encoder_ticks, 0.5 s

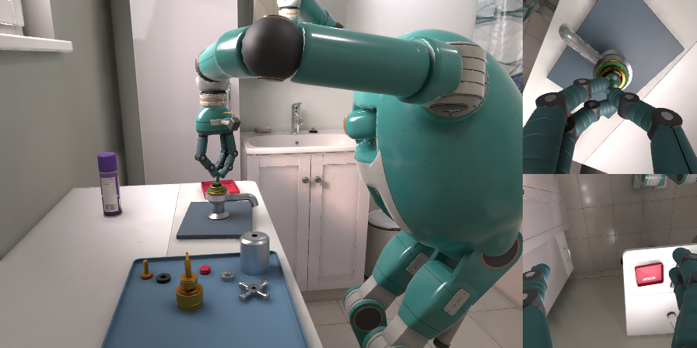R joints -59 105 124 124 -53 111 142, 275 -343 329, 0 0 -100, 0 100 0, 126, tips 0 -75 146, 12 74 147, -12 74 147. L joints 118 43 -82 94 -82 84 110, 493 17 122, 0 0 -100, 83 55 0, 0, tips 0 5 144, 12 -9 146, -12 1 143. Torso joints 401. Base. Camera 469 931 374, -8 -96 -28, -100 9 0
1372,3241,3459,3464,1450,3311,3666,126,0,-75,146,12,74,147,-12,74,147,3386,2535,1112,3123,1117,3001,3301,0,0,5,144,12,-9,146,-12,1,143,401,0,0,2048

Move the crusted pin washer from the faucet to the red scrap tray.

1372,3241,3459,3464,1450,3311,3666,126,0,-75,146,12,74,147,-12,74,147,3394,2537,1118,3121,1125,3011,3299,0,0,-19,128,12,16,133,-12,16,134,401,0,0,2048
